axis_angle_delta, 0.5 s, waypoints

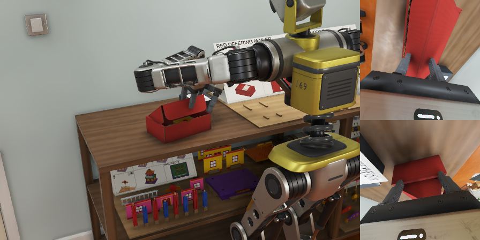R 512 91 84, -5 48 -88, -99 -11 0, 90. L 466 184 138, 28 3 -96, 95 10 28, 47. Base. Camera -945 897 718, 83 -40 -38, -45 -89 -4

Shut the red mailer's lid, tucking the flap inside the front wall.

right position: 0.0 0.0 -1.3; rotation: -0.97 -0.20 -0.13 1.1; gripper: 9.0
left position: -0.3 0.0 -2.3; rotation: 0.10 -0.99 -0.02 16.1; gripper: 4.6
base: 0.0 0.0 0.0
